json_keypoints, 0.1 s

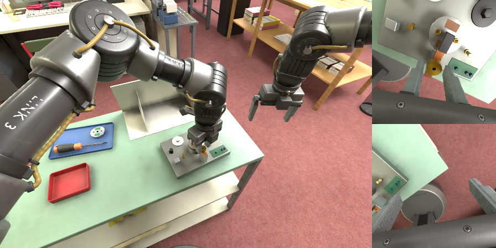R 555 -264 203, 0 0 -100, 0 -100 0, 110. L 493 -46 105, 0 0 -100, 66 -75 0, 31. Base. Camera 128 2 649, 66 2 -76, 3 -100 0
{"right": {"points": [554.9, -263.6, 322.9, 555.2, -198.5, 202.9, 554.8, -328.5, 202.8]}, "left": {"points": [493.7, -46.2, 225.5, 510.3, -65.6, 105.4, 476.6, -26.9, 105.5]}, "base": [0.0, 0.0, 0.000]}

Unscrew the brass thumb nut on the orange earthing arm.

{"right": {"points": [555.2, -263.3, 322.9, 555.5, -198.3, 202.9, 555.1, -328.3, 202.9]}, "left": {"points": [493.9, -46.6, 225.2, 498.7, -71.6, 105.2, 488.5, -21.3, 105.3]}}
